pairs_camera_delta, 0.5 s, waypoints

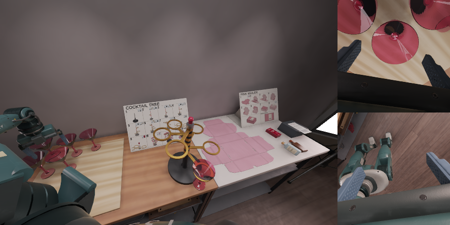R 305 171 85, 0 83 56, 90 24 -35, 110. L -590 182 565, 0 82 57, 71 -40 58, 110. Base. Head 25 34. Camera 662, 0 -83 -56

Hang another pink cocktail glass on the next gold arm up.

R: position x=+0 y=+0 z=+0 | L: position x=+4 y=+35 z=+26 rotation rx=+0.0 ry=+0.0 rz=+0.1 | base forward=+0 left=+0 turn_left=+0.0
